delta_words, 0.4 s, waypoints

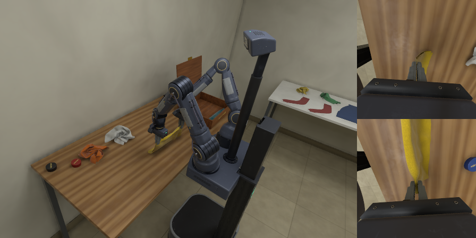R 113 890 1260, -1 100 1, -79 -1 61, 8. L -39 890 1063, -1 100 1, -81 -2 58, 2. Base. Camera 1006, 6 55 83, 99 -11 0

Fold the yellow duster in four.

R right 2 up 33 ccw 2 tipright 1 close 3 L right 5 up 33 near 6 tipright 1 close 2 B500500500
